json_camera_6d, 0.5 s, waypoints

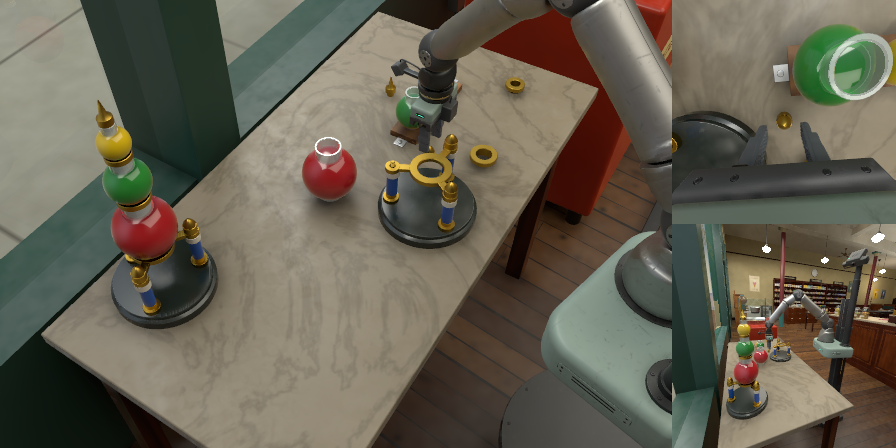R 197 -178 1485, 3 64 77, 56 -65 52, 43. Base. Camera 1085, -3 -64 -77
{"arm": {"position": [0.197, -0.178, 1.485], "rotation": [-0.828, -0.417, 0.375, 0.560, -0.648, 0.516], "gripper": 0.043}, "base": [0.000, 0.000, 0.000]}

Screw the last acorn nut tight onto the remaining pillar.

{"arm": {"position": [0.198, -0.155, 1.513], "rotation": [-0.828, -0.417, 0.375, 0.560, -0.648, 0.515], "gripper": 0.043}, "base": [0.000, 0.000, 0.000]}
